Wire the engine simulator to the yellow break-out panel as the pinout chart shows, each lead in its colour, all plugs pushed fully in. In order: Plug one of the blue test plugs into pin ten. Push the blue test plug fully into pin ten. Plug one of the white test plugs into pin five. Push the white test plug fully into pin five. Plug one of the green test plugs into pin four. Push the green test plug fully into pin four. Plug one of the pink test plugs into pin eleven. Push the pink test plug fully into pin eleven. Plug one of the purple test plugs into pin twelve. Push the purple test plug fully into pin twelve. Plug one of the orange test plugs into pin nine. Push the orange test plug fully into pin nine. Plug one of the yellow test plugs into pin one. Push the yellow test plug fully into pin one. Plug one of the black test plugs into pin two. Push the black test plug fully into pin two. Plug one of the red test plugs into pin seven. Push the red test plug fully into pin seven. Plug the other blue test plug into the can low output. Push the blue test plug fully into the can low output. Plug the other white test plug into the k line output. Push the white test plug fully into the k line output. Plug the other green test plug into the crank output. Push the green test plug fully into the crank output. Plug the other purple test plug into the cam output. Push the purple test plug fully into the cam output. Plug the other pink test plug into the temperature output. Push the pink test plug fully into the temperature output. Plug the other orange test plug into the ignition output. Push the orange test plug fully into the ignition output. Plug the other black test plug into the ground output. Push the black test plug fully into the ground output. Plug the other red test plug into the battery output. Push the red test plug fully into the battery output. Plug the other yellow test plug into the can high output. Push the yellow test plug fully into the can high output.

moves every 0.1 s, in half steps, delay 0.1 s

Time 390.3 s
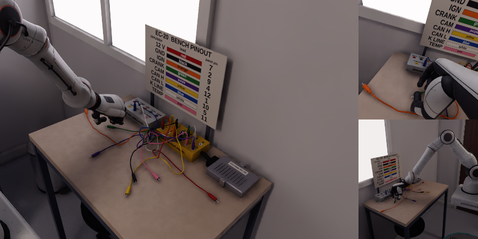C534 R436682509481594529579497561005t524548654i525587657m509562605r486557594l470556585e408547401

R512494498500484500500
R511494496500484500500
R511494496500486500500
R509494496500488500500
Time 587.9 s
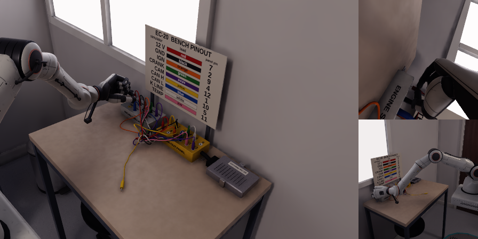C534 R461674548592531524474504596000t525553655i526581656m509564589r485562579l468560572e403579425

R510472498498502533500t500498500
R506478497498502533500t500498500i500501500
R502488498498502521500
R500494498500500508500m500498507r500500504l500500503
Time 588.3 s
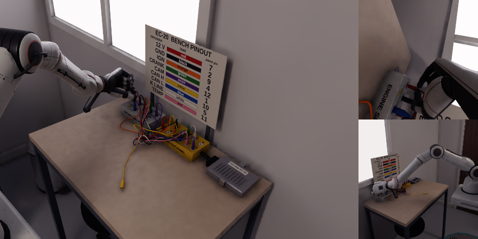C534 R462671548584549522475500597002t525550655i526583656m509564589r485562579l468560572e405572421

Rt500499500m500499508r500497508l501497507
R502496498t500503500i500498501m499498515r500495513l502496512
Rt499505500i500496501
Rt500505500i501495500
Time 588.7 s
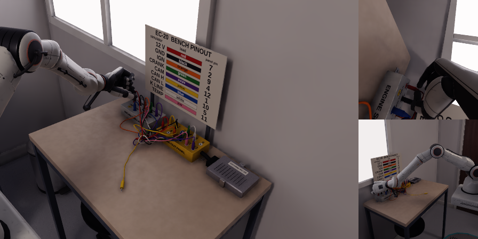C534 R462671548584550522474500597000t525552655i526582657m509561602r486557591l469556582e406572421

Rt500499500i501494500
Ri500494500m500501500
Rt501508496i501492495m500501498r500501499l500500498
Rt502520490i503485489m500500495r500500496l501500496
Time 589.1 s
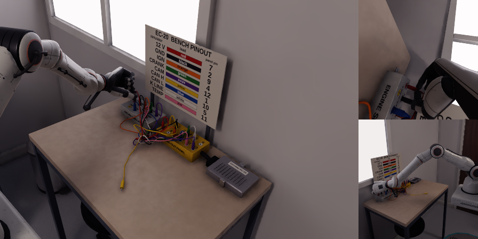C534 R461671548584550522474500597000t525553654i526577657m509562604r486557593l470556584e406572421

Rt504528485i505477483
Rm500500495r500500496l501501496
Ri505477484m500500496r500501496l501501496
Ri505476484m500500496r500501496
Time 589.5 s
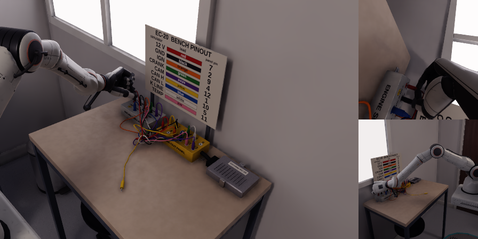C534 R462671548584550522474500597000t524555654i527577657m509562598r486557588l470557579e406572421

Rm500500496r500501496l500501497
Rm500500496r500501496l500501497
Rm500500496r500501496l500501497
R497504496m500500496r500501497l500501497
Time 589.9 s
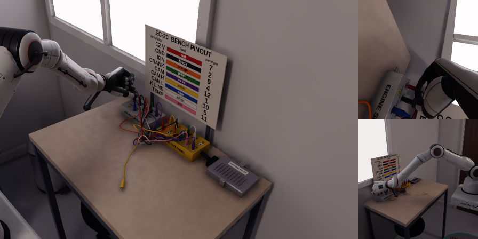C534 R462671548584550522474500597000t524555655i526577657m509562593r486558583l470558575e406572421

R497510496500502500500
R497522494t504526485m500502498r499502498l500501498
R497532494
R497542493
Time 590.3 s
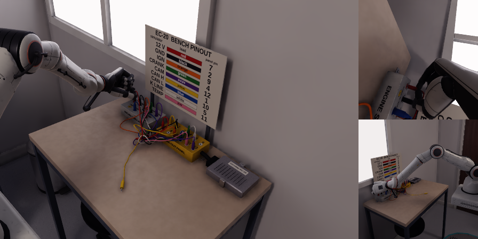C534 R461672549584549522475499597000t522556654i526577657m509563590r486560580l469559572e405573422

R498550488
R498548488
R498552488
R498552488494500503500
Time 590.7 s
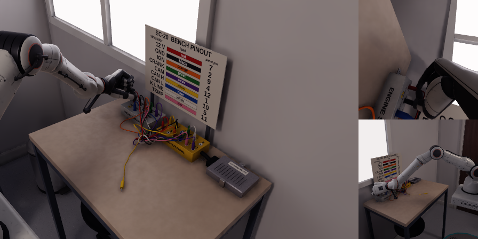C534 R461673549584549523475498597000t521556654i526577656m509564590r485560580l469559572e406575423

hold
R498552488
R498550488
R498534490
R498516492
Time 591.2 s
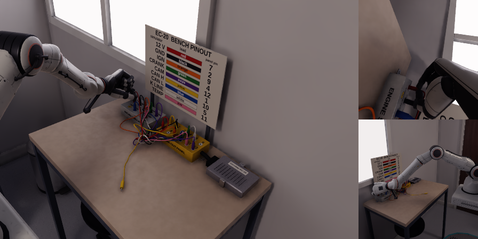C534 R461673549584549523475497597000t521556654i526577656m509564590r485560580l469559572e406575423

R498502492
R499490494r500501499
R499488494t506518490i504483489m500500503r500500502l501499502
R499488494t503504496i501497496m500495506r500499505l501498504
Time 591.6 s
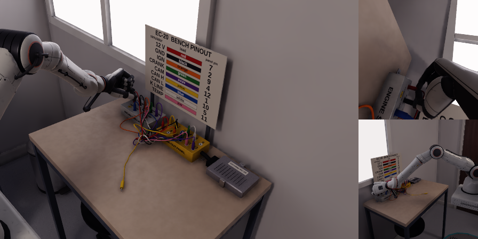C534 R461673549584551522475500597000t523556655i526577657m509564590r486560580l469559572e406573422

Rt501493500i499507500m500498513r500497512l501497510
Rt501492500i499508500l501498506
Rt500492501i499508501m500501507
Rt500497500i500502500m500500503r500500503l500500502
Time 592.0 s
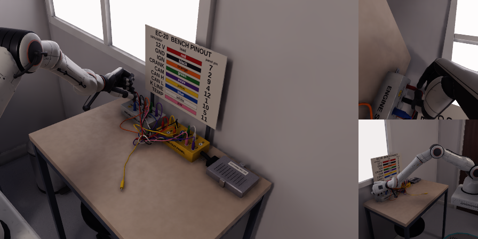C534 R461671548584550522475500597002t525549654i525584656m509561602r486557591l470556581e405572421

Rm500501502
Rt500501500i500499500l500500503
R497496496l501500502
R491492494
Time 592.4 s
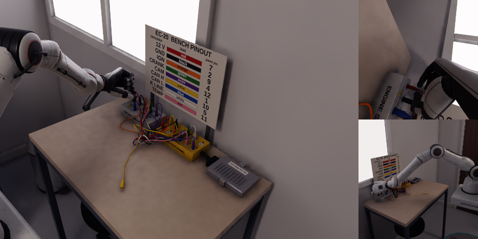C534 R461672548584550522475500597004t524548654i525586656m509562605r486557593l469556583e405572421

R478482492502498498500
R465474488504494497500
R459472475505488495500
R459474459507480493500
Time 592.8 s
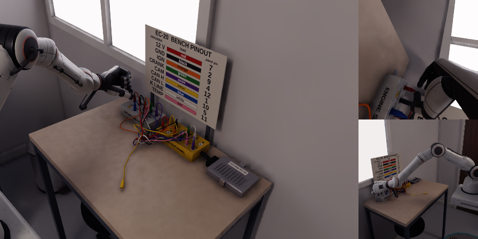C534 R455668547584549525472498596004t525548655i525585657m509562605r486557594l470556584e403566418

R471482443509474494500
R487492431510472498500
R500500425508472500500
R508506413507472507500
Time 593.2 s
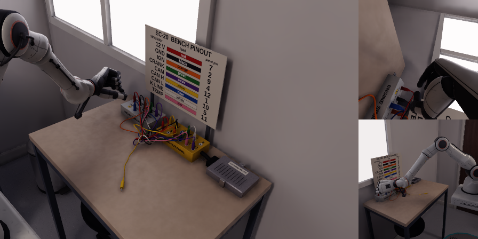C534 R450664535578543545453493588004t525548655i525585657m509562605r486557594l470556584e406555410

R514508402507472515500
R520510392505470524500
R522510392503470528500
R522512394500470533500
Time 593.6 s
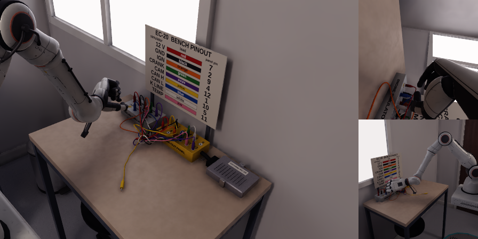C534 R452666515561549563437482575004t525548655i525585657m509562605r486557594l470556584e418548399

R521510398497470535500
R521508400493470536500
R523508398488468535500
R523510400484464534500
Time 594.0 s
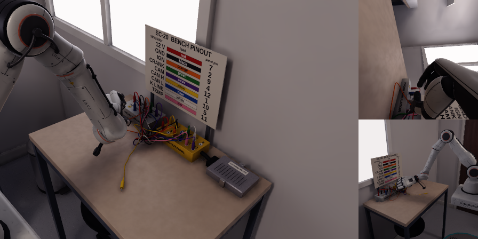C534 R454669494532562572427467560004t525548655i525585657m509562605r486557594l470556584e431547388

R524510402477462531500
R523508406470460524500
R521508410465458517500
R521508417459458510500
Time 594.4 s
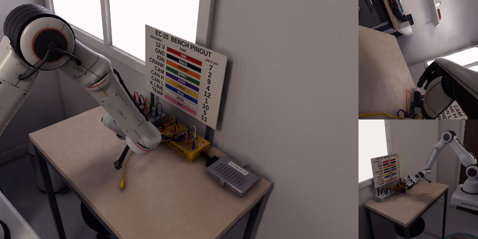C534 R457671473498577564419461544004t525548655i525585657m509562605r486557594l470556584e442550382

R517506428456460502500
R514504436455462497500
R511504441454462493500
R509506443451464489500
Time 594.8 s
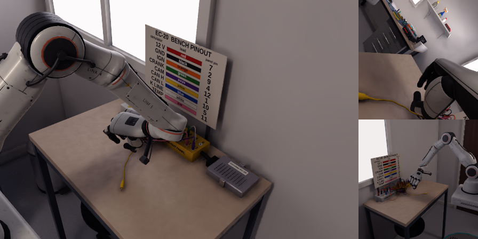C534 R459674457483592535408472529004t525548655i525585657m509562605r486557594l470556584e444553384

R508508446450466485500
R506512448450468483500
R504514448452470485500
R505518452457474486500
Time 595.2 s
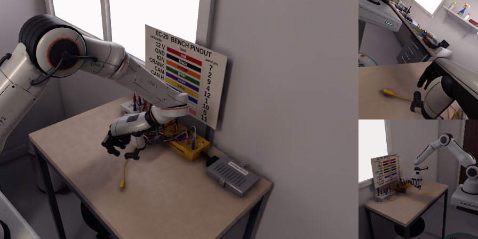C534 R461676445487599501402487514004t525548655i525585657m509562605r486557594l470556584e442555389

R504516458461478487500
R502514469471486489500
R500508480482490491500
hold
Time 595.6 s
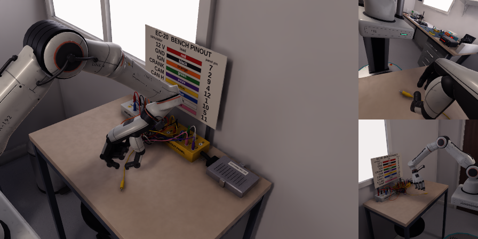C534 R463680434498596473400498500004t525548655i525585657m509562605r486557594l470556584e441559395

R500500498
R500500498
hold
R500500498
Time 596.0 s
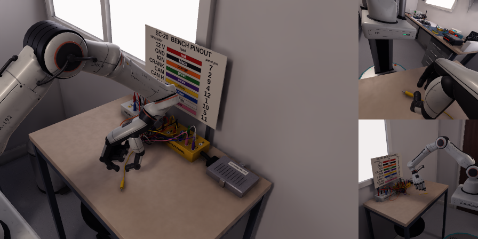C534 R463680433501595469400500498004t525548655i525585657m509562605r486557594l470556584e440560396

R501508496
R500520490
R499534486498500500500
R499542484
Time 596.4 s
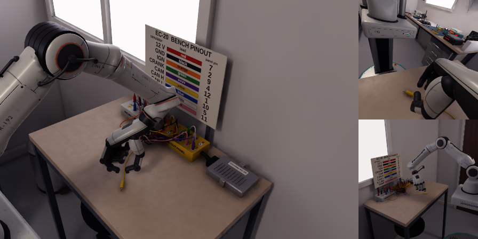C534 R463683432501595469400500498004t525548655i525585657m509562605r486557594l470556584e441562397

R499540486
R500530488
R500520490
R499512494
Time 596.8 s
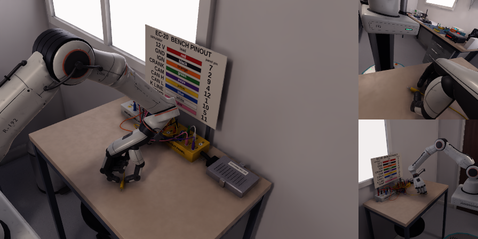C534 R463692429501595468400500498004t525548655i525585657m509562605r486557594l470556584e443565398

R499508496
R500508498
hold
hold
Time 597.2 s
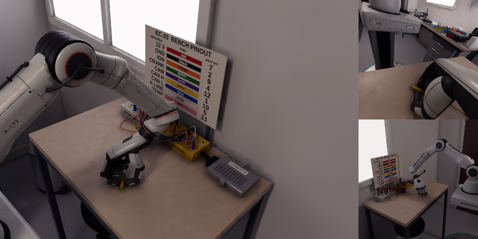C534 R463693429501595469400500498003t525549654i525585656m509562605r486557594l470556584e444565398

Rt499502501i500497501
Rt499503501i500496501
Rt499504500i500495500
R498504498i500495500
Rt500499500i500499500
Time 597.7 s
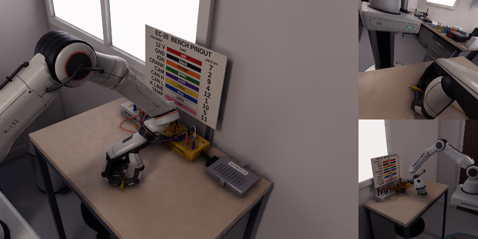C534 R463693429501595469400500498000t525552654i526581657m509562605r486557594l470556584e444565398

Rt501508496i502492495m500500498r500500498l500500499
Rt502517491i503483490m500499495r500500496l500500496
Rt503524487i505478486r500500496l501501496
Rm500500495r500500496l501501496
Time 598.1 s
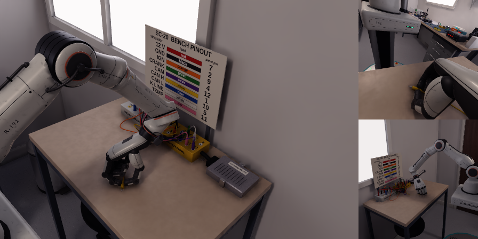C534 R463694429501595469400500498000t525553653i526578655m509561601r486557590l470556581e444565398

Rt503524488i505479488m500500495r500500496l501501497
Rm500500496r500501496l500501497
Rm500500496r500501496l500501497
Rt503523487i505478487m500500496r500501496l500501497
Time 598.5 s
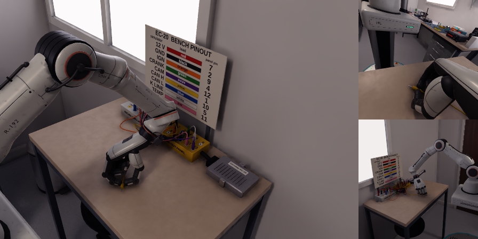C534 R463693429501595469400500498000t525554654i526578655m509561596r486558586l470558577e444565398

Rm500500496r500501496l500501497
Rm500501497r500501497l500501497
hold
Rm500502498r499502498
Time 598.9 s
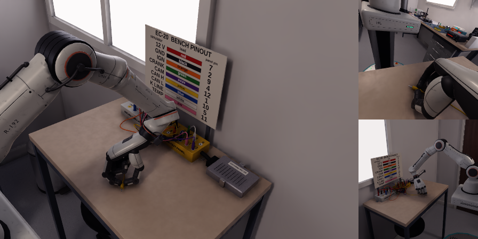C534 R463693429501595469400500498000t525554654i526578656m510563591r486559581l469559573e444565398

R499500496
R500494498
R498486498502502502500
R496476503509508502500t502522488i504480488m500500499r500501499l500500499
R495470505517514505500t502518490i504484490m500501498r500502498l500501498
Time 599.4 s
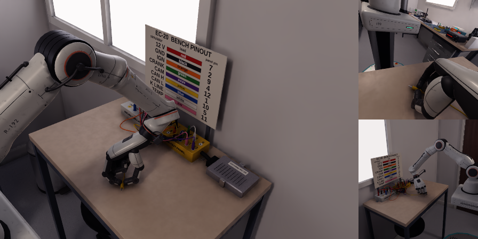C534 R463692429500595469400500498000t525554654i526578656m510564589r485560580l469559573e443565398

R493466507528522509500t501513493i502488493m500501497r500502497
R491464508535528514500t501511494i502490494m500501499r500501498
R490464510541532514500t502514493i503487493m500500501r499500500l501500501
R487466515543536514500t502516491i503485491
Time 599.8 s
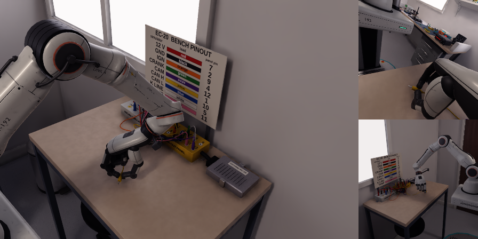C534 R461685433490599492402491515000t525554654i526578656m510565587r486562578l468560571e443554386

R483466516545538512500t502519489i503482489r500500501l501499501
R481464518545540510500t503521488i504480488m500499501
R479464518542540506500t503524487i504478486
R476462521543542502500
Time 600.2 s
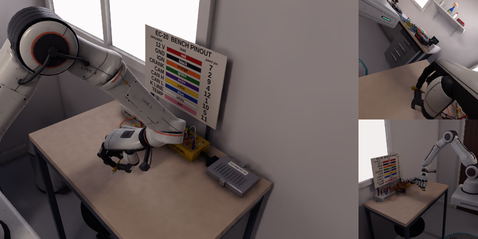C534 R457677439485595528410475537000t525554654i527578656m510564589r486562579l469560572e441545374

R470458526542542496500t503525486i504476485
R469456530539540490500
R466454537535540483500
R464456544532538477500
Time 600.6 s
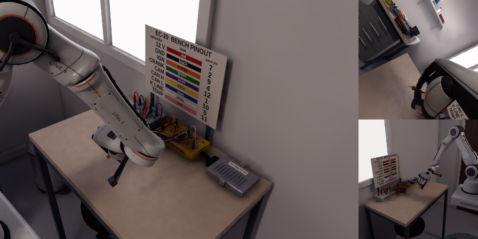C534 R452667446503583556423466554000t525554654i527578657m510564589r486562579l469560572e429536366

R466462554529532472500
R472470565522524467500
R476480578518520466500
R478486586514516467500
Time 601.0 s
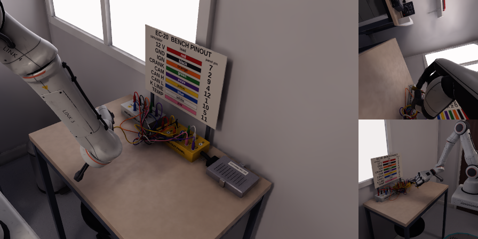C534 R448660458530569566429469564000t525554654i527578657m510564589r486562579l469560572e419531365

R479490590510514466500
R481490591506512466500
R481490593504512469500
R481488593502512469500
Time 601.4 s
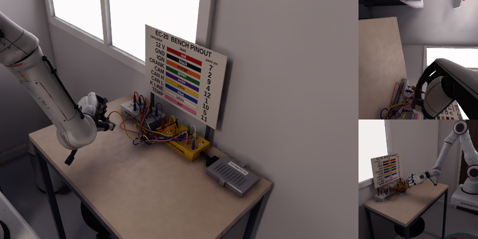C534 R444657479555553564432484571000t525554654i527578657m510564589r486562579l469560572e410532376

R482488595499514472500
R482490597499516474500
R488492598500516478500
R501496598501514482500
